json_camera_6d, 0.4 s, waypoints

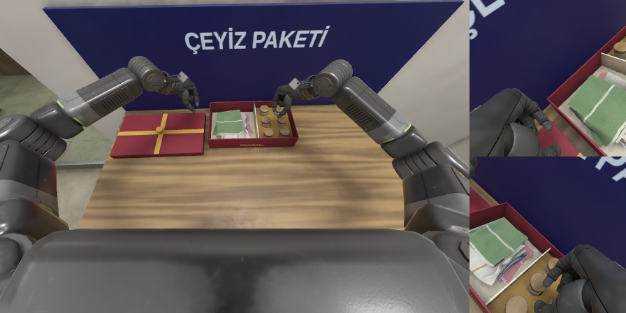R 166 -174 610, -19 56 80, -36 -80 48, 10, tips 15 29 124, 15 65 125, 7 44 74, -10 41 66, -21 39 59. L -163 -205 642, 20 56 81, -29 82 -49, 9, tips 15 -29 124, 15 -64 125, 6 -43 74, -10 -40 66, -21 -39 60. Base. Head 0 60. Camera 617, 0 -49 -87
{"right": {"position": [0.166, -0.174, 0.610], "rotation": [-0.914, 0.200, -0.353, -0.360, -0.802, 0.477], "gripper": 0.010, "thumb": [0.015, 0.029, 0.124], "index": [0.015, 0.065, 0.125], "middle": [0.007, 0.044, 0.074], "ring": [-0.010, 0.041, 0.066], "little": [-0.021, 0.039, 0.059]}, "left": {"position": [-0.163, -0.205, 0.642], "rotation": [0.935, 0.140, -0.325, -0.294, 0.819, -0.493], "gripper": 0.009, "thumb": [0.015, -0.029, 0.124], "index": [0.015, -0.064, 0.125], "middle": [0.006, -0.043, 0.074], "ring": [-0.010, -0.040, 0.066], "little": [-0.021, -0.039, 0.060]}, "base": [0.000, 0.000, 0.000], "head": [0.000, 1.046]}

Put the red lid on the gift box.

{"right": {"position": [0.219, -0.148, 0.580], "rotation": [-0.887, 0.314, -0.338, -0.444, -0.782, 0.438], "gripper": 0.010, "thumb": [0.015, 0.029, 0.124], "index": [0.015, 0.064, 0.125], "middle": [0.007, 0.044, 0.074], "ring": [-0.010, 0.041, 0.066], "little": [-0.021, 0.040, 0.059]}, "left": {"position": [-0.204, -0.185, 0.618], "rotation": [0.907, 0.279, -0.317, -0.402, 0.800, -0.446], "gripper": 0.009, "thumb": [0.015, -0.029, 0.124], "index": [0.015, -0.064, 0.125], "middle": [0.006, -0.043, 0.074], "ring": [-0.010, -0.040, 0.065], "little": [-0.021, -0.039, 0.060]}, "base": [0.000, 0.000, 0.000], "head": [0.000, 1.046]}
